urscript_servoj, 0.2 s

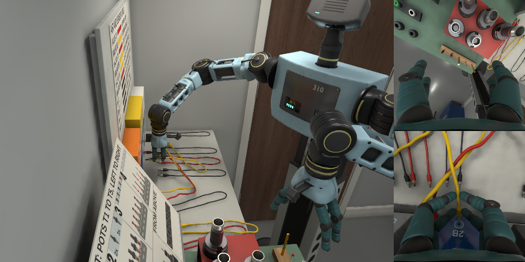R joints 42 70 -63 93 68 -76 -39, 430 -427 914, -3 -10 -99, 47 88 -11, 3, tips 18 -12 130, 19 7 129, -19 11 131, -19 -13 131. L joints 80 56 -63 102 -92 109 -46, 471 270 1175, 0 0 -100, 0 -100 0, 112, tips 19 66 131, 19 -66 131, -19 -66 131, -19 66 131. Torso joints 824. Base. Camera 952 484 1646, -54 -68 -49, -80 60 5
servoj([0.7351, 1.2263, -1.1035, 1.6292, 1.1949, -1.3249, -0.6728]) # right
rq_move(248) # right
set_thumb([0.018, -0.012, 0.130]) # right
set_index([0.019, 0.007, 0.129]) # right
set_middle([-0.019, 0.011, 0.131]) # right
set_ring([-0.019, -0.013, 0.131]) # right
servoj([1.4011, 0.9823, -1.1018, 1.7795, -1.5975, 1.9092, -0.8001]) # left
rq_move(0) # left
set_thumb([0.019, 0.066, 0.131]) # left
set_index([0.019, -0.066, 0.131]) # left
set_middle([-0.019, -0.066, 0.131]) # left
set_ring([-0.019, 0.066, 0.131]) # left
set_torso([0.824])
set_base([0.000, 0.000, 0.0000])

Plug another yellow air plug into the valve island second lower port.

servoj([0.7381, 1.2153, -1.1031, 1.6063, 1.1878, -1.3143, -0.6949]) # right
rq_move(255) # right
set_thumb([0.018, -0.010, 0.129]) # right
set_index([0.019, 0.002, 0.127]) # right
set_middle([-0.019, 0.003, 0.128]) # right
set_ring([-0.019, -0.005, 0.128]) # right
servoj([1.4011, 0.9818, -1.1020, 1.7785, -1.5979, 1.9091, -0.8006]) # left
